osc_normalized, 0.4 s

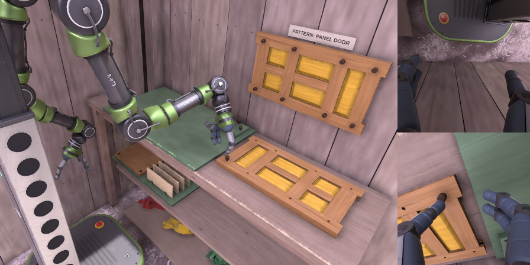R 495 -398 923, 0 -2 -100, 26 97 -2, 57, tips 0 -38 145, 12 37 146, -12 36 146. L 110 220 619, -17 0 -98, -98 0 17, 126, tips 0 75 145, 12 -74 147, -12 -74 147. Base. Camera -256 -940 1574, 62 56 -54, 69 -72 5

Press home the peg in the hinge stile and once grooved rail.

[0.002, 0.003, -0.104, 0.000, 0.000, 0.000, 0.09, 0.000, 0.000, 0.000, 0.000, 0.000, 0.000, 0.000, 0.000, 0.000, 0.000, 0.000, 0.000, 0.000, 0.000, 0.000, -1.00, 0.000, 0.000, 0.000, 0.000, 0.000, 0.000, 0.000, 0.000, 0.000, 0.000, 0.000, 0.000]
